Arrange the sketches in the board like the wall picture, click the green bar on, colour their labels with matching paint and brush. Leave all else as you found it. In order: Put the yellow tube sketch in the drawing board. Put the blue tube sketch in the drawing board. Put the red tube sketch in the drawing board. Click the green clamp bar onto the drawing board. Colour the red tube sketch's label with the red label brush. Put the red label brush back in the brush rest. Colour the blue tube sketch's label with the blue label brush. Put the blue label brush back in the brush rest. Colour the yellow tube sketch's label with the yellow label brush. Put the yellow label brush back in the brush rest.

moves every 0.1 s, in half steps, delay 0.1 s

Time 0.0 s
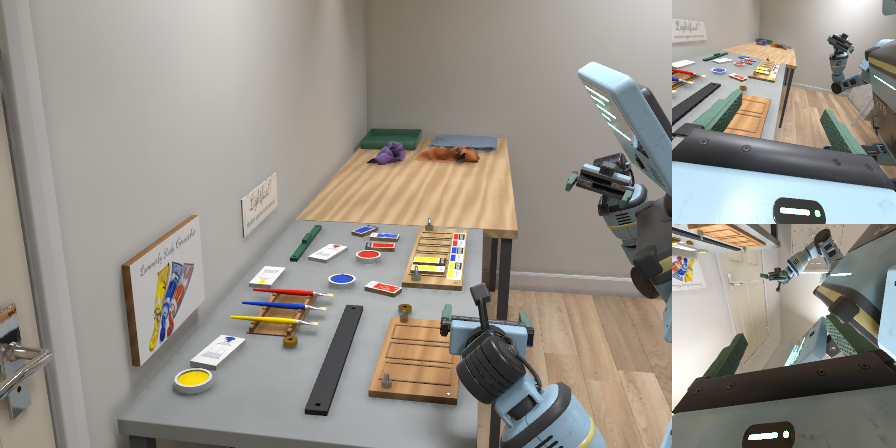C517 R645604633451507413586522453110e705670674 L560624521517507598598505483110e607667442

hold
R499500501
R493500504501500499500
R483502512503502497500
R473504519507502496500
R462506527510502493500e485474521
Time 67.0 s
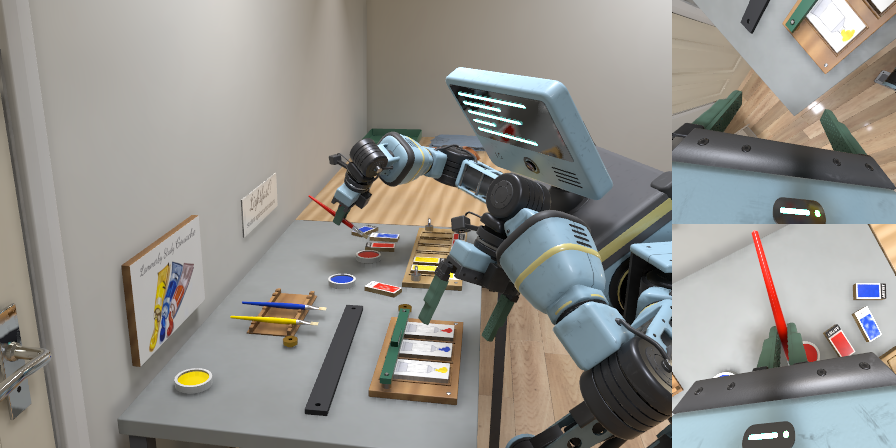C517 R502632688465582544554479581011e580606710 L544620498460591494587540529110e588613441

R510532524506502506500
R503524508
hold
R499504499
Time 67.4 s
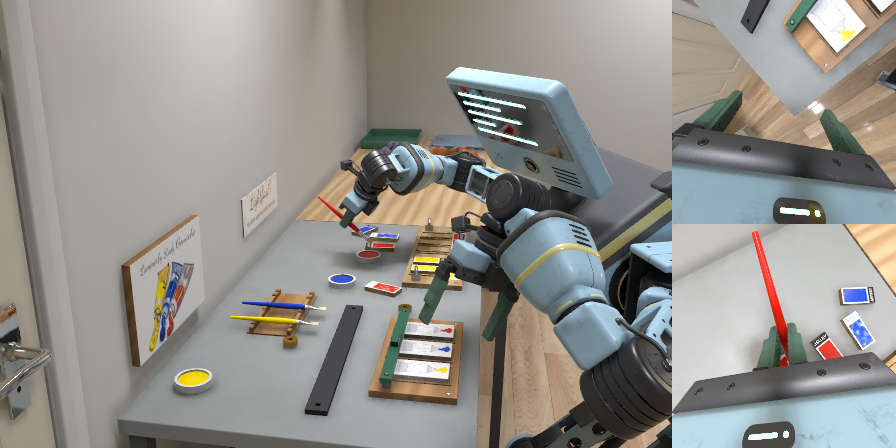C517 R505638695461578549558479579011e586610714 L544620498460591494587540529110e588613441

hold
hold
hold
R500506500
R497516500
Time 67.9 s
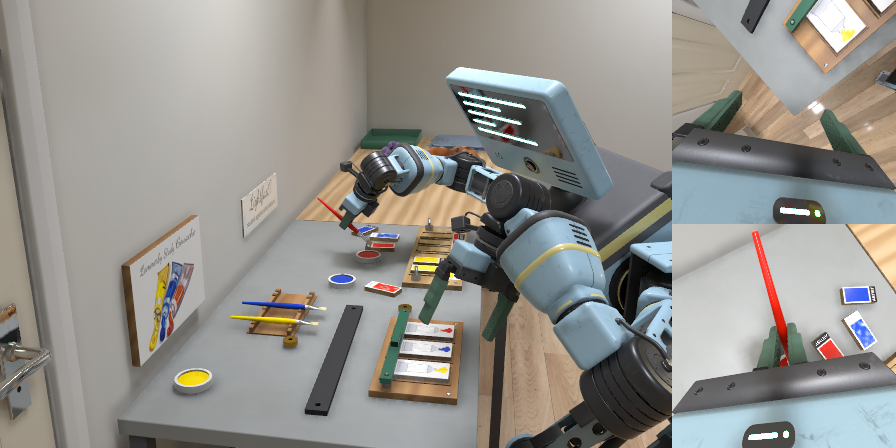C517 R505638695462578549557479579011e586610714 L544620498460591494587540529110e588613441

R497528500499502501500
R496534501
R494532503
R494524503
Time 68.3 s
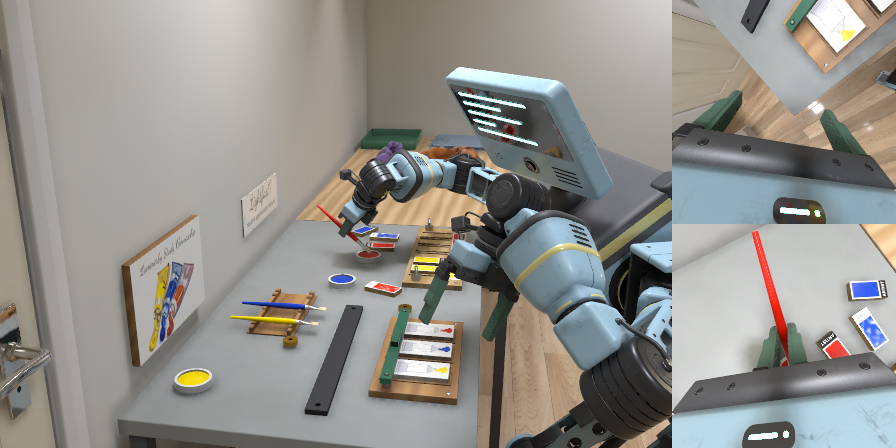C517 R504644695462578549558479579011e586612714 L544620498460591494587540529110e588613441

R493512504
R490508504
R490506504
R492504503
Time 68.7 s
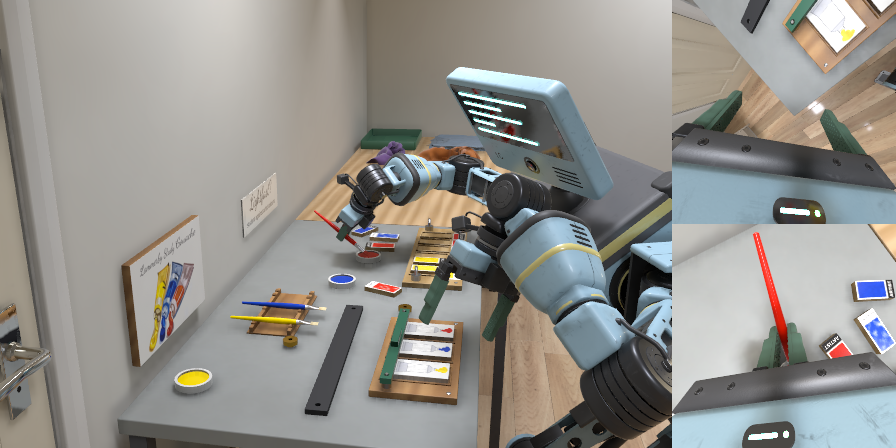C517 R502647696462579549558479579011e586612714 L544620498460591494587540529110e588613441

hold
R499500501
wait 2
R500488500
R499474499500498500500
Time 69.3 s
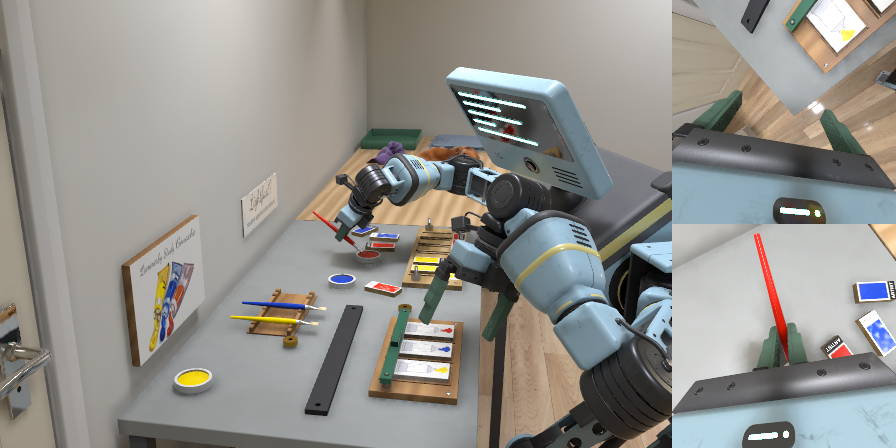C517 R501647696462578549558479579011e585612714 L544620498460591494587540529110e588613441

R498450487499496499500
R495434470497492494500
R490440432493480487500
R488456397490470485500
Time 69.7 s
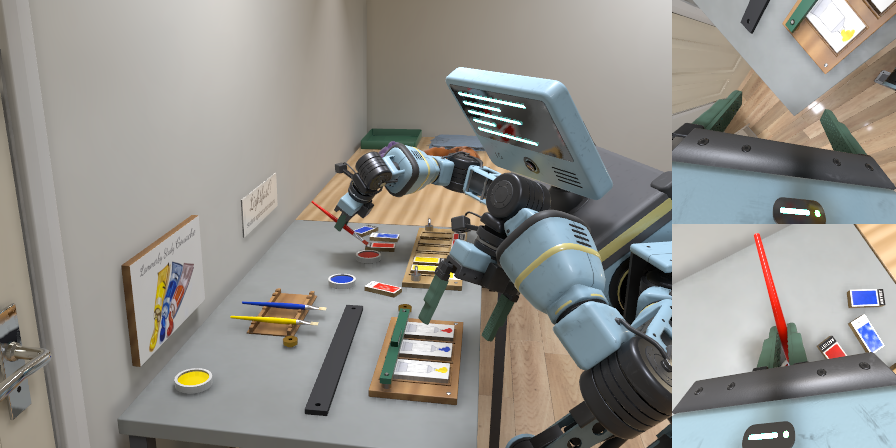C517 R501637693461580547555479581011e583609713 L544620498460591494587540529110e588613441

R487474376488462483500e449464467
R487488367486458483500e447468463
R488494366486458486500e447474460
R491494366486456489500e450476457
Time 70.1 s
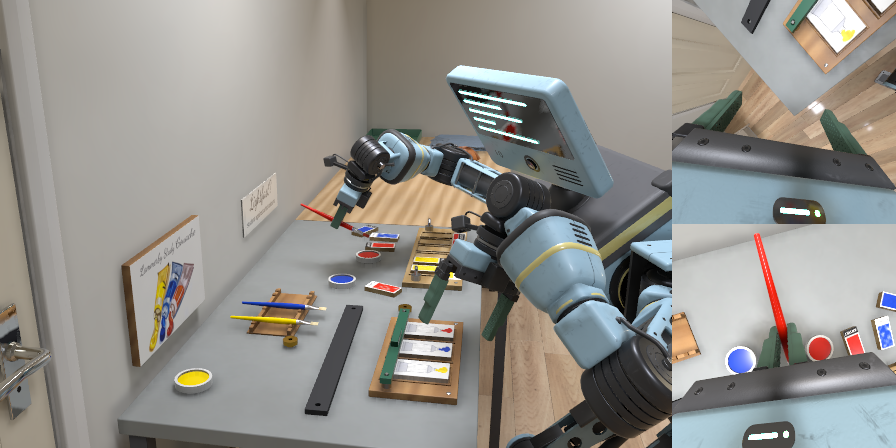C517 R498630668461587529529482594011e572602705 L544620498460591494587540529110e589612441

R496492366484454490500
R502494366486454492500
R511496365484454496500
R518498367484454499500e465490461
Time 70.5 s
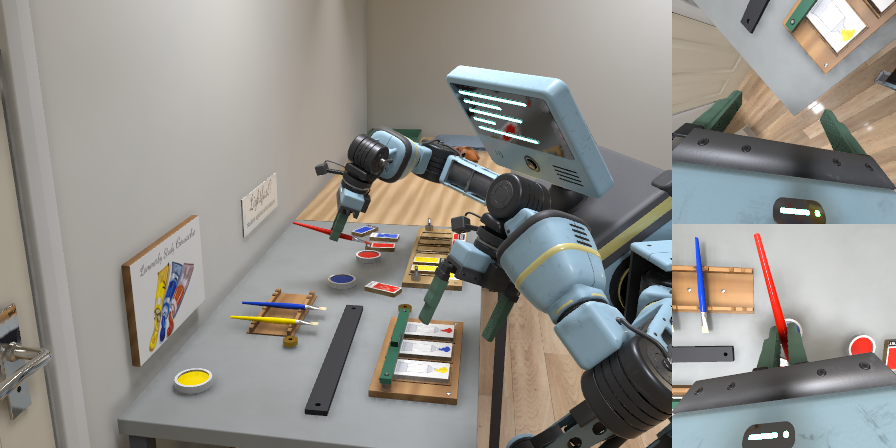C517 R497629638462592507494490599011e561598696 L544620498460591494587540529110e589612441

R528498368484454502500
R535498369485454504500
R542502373483456506500
R548502376485456507500e471502461
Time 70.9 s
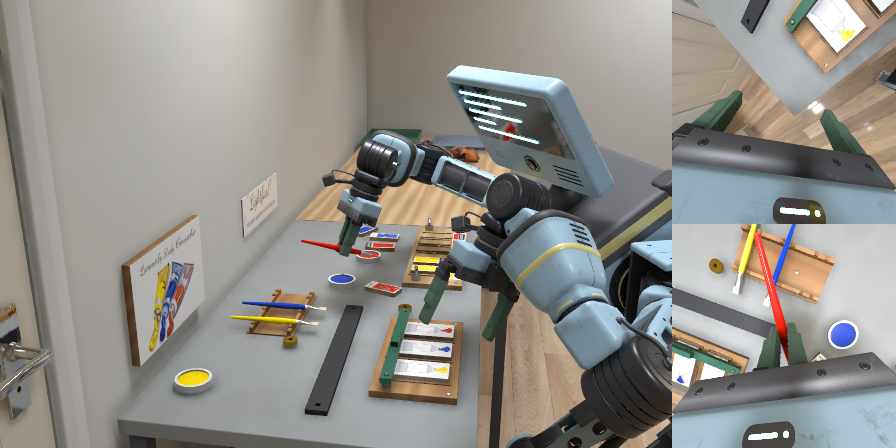C517 R503628609463591484460500592011e553597687 L544620498460591494587540529110e589612441

R555502378485458510500e474496461
R560504380485460513500
R562504382483460514500
R562504382485460516500
